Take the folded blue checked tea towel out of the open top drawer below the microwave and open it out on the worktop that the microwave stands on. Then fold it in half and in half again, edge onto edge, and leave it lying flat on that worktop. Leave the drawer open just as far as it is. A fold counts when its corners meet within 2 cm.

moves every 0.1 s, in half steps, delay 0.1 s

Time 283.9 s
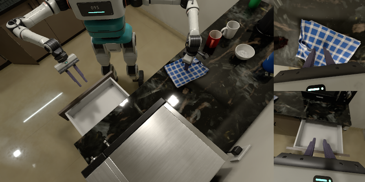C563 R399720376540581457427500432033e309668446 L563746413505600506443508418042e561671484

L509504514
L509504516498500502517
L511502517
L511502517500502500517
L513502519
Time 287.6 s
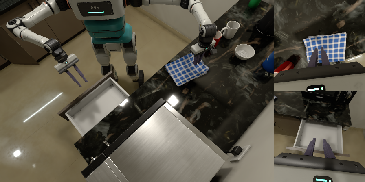C563 R399720376540581457427500432033e309668446 L573728408500600501411500454014e560671481

hold
L504512494498500500529
L509524488498502500540
L509528486500502500540
L509526484500502500540
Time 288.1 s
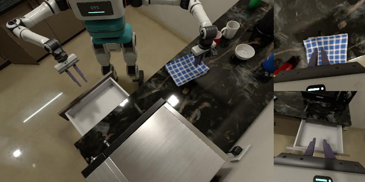C563 R399720376540581457427500432033e309668446 L574732406500600500411500455014e560672480

L511526486500502500540
L511528486500502500540
L509528486500500498540
L509526488500500498540e499498488
L508528490500502500540
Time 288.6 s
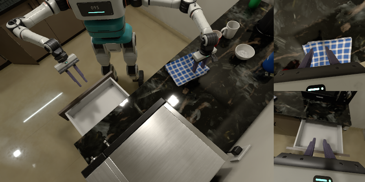C563 R399720376540581457427500432033e309668446 L577740403500600500410500456063e559673475

L508528492498500500540
L506530496500500500540
L506526498500500500524
L504518498
L502510496
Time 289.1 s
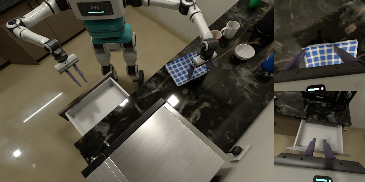C563 R399720376540581457427500432033e309668446 L578746402500600500410500456128e558674474

L504506490
L507506486
L505506488
L502506494
hold
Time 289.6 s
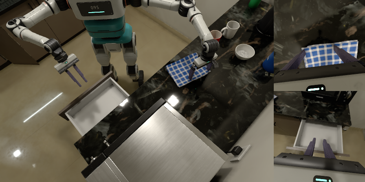C563 R399720376540581457427500432033e309668446 L579746399500600500410500456128e557675471

hold
L507506488
L511506476
L513506473
L511506474
L507506484
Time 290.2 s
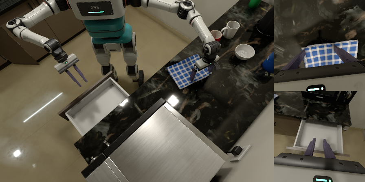C563 R399720376540581457427500432033e309668446 L582746395500600500410500456128e554676464

hold
L500500500
L500490500500500500497
L492468502
L478450505498500500490
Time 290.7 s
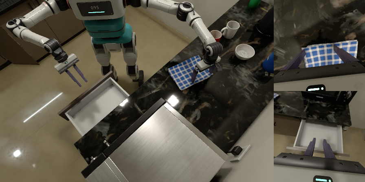C563 R399720376540581457427500432033e309668446 L582745394500600500410501456128e554675464

L453460514492500498478
L429480521488500495463
L415490526486500493500
L407494528484500493476
L401496530484500495500
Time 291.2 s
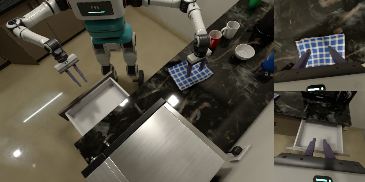C563 R399720376540581457427500432033e309668446 L568737398505600492410501456081e559672478

L399496532486500495476
L399496530486500495500
L401496528484500493476
L401496530484500493500
L401496530486502495500
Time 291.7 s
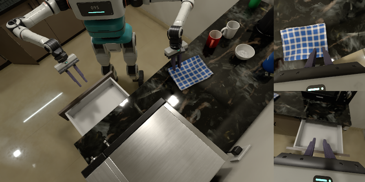C563 R399720376540581457427500432033e309668446 L537735407513596475410501455013e561668491

L429496521490502498500
L470498509496500500500
hold
hold
hold
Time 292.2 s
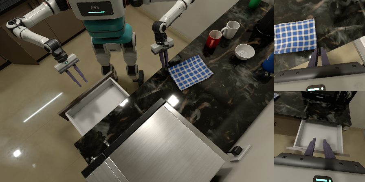C563 R399720376540581457427500432033e309668446 L525735411515594469410500456013e561668490

hold
L506510492512502507500
L513520485526502511500
L513522481531502513500
L511520484529502513500
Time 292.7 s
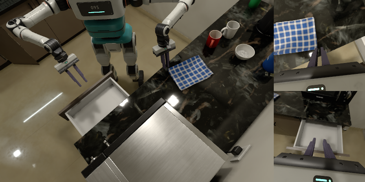C563 R399720376540581457427500432033e309668446 L527738408509598482410500457013e560671483

L508522490520502509500
L504524494512502507500
L502520496
L502512498
L496508498
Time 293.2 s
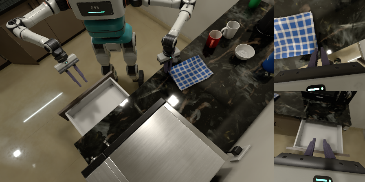C563 R399720376540581457427500432033e309668446 L529743406502600496409500458013e559674477

L494506498
L492506496
L492508496
L492508498
L494506498
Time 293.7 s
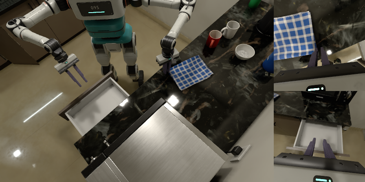C563 R399720376540581457427500432033e309668446 L527745405502600495409500458013e559675476

L494506498
L496506498
L498506500
L500506500
L500504500
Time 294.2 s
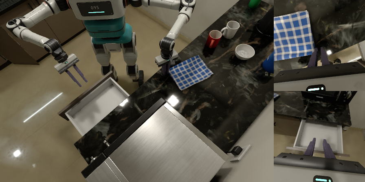C563 R399720376540581457427500432033e309668446 L526747405502600495409500458013e558676475

hold
L500496500
L500488500
L496478498e500490496
L492470498
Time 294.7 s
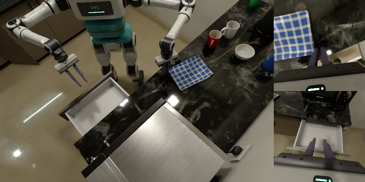C563 R399720376540581457427500432033e309668446 L525745405502600495409500458013e558675475

L490466506492498496500
L489468516484498493500
L489468526478498489500
L489472530476496489500
L493484520486498493500
